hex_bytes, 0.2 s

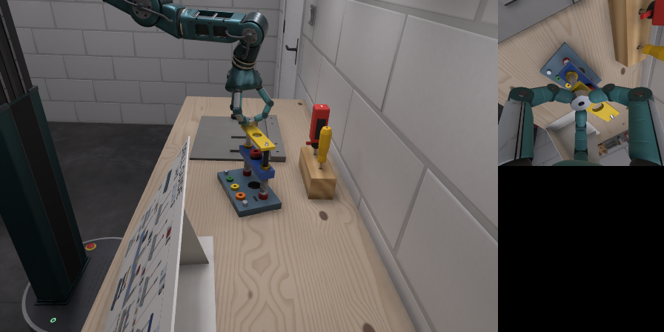R 15 362 848, 18 95 -24, 58 -30 -76, 27, tips 0 -22 135, 19 11 135, -19 11 136. Base. Camera 547, 2 51 86, 100 -4 0

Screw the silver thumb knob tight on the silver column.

7EB7FA800800648D59EC1800800800800800800800800800800800800
